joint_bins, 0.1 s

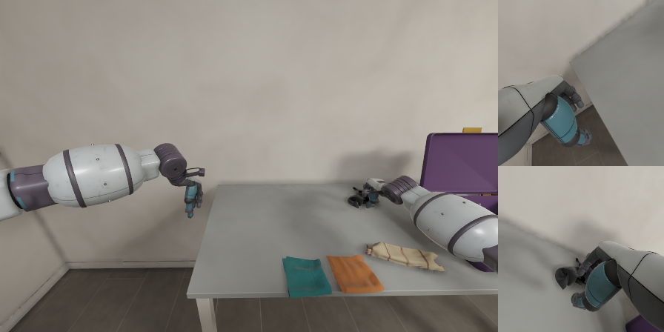R joints 85 52 -51 68 34 -43 41, 975 -582 883, 33 -11 -94, 89 -29 35, 44, tips 22 26 153, 30 89 155, 6 91 154. L joints 120 48 -94 95 69 -68 50, 827 221 944, -17 0 -99, -99 3 17, 56, tips 21 -20 153, 30 -96 154, 6 -97 154. Torso joints 406. Base. Head 0 24. Camera 239 0 1391, 91 0 -41, 0 -100 0

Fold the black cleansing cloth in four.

122 125 133 129 107 136 142 82 128 128 128 128 128 128 128 128 128 128 128 128 128 128 128 128 120 128 128 128 128 128 128 128 128 128 128 128 128 128 128 128
